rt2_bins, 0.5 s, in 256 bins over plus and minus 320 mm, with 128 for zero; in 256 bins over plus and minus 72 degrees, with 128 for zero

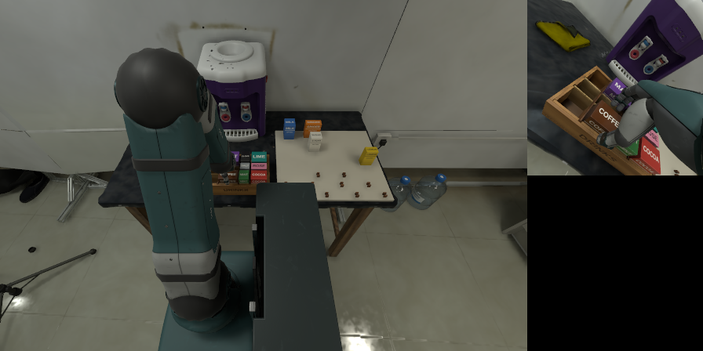R 76 -435 860, 0 -1 -100, 1 -100 1, 59, tips 15 9 125, 23 84 126, 7 84 125. Base. Head -90 52. Camera -60 98 1533, 0 -61 -79, -100 0 0

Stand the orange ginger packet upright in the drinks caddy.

0 128 111 145 128 128 128 96 128 128 128 128 128 128 128 128 128 128 128 128 128 128
